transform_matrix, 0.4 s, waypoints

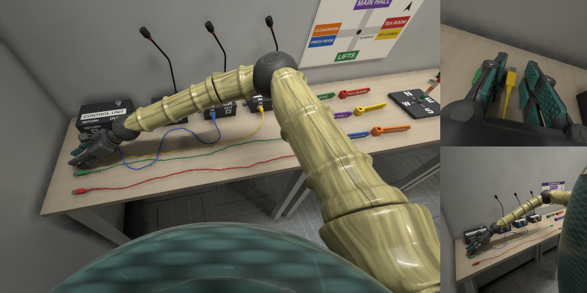R 542 493 31, -18 86 -48, 98 21 0, 30. Base. Camera 125 -1 634, 61 -1 -79, -1 -100 0
matrix: -0.102 0.978 -0.184 0.542 0.474 0.210 0.855 0.493 0.875 0.000 -0.485 0.031; gripper: 0.030
base: 0.000 0.000 0.000

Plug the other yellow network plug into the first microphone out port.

matrix: -0.102 0.978 -0.183 0.542 0.474 0.209 0.855 0.493 0.875 0.000 -0.485 0.031; gripper: 0.000
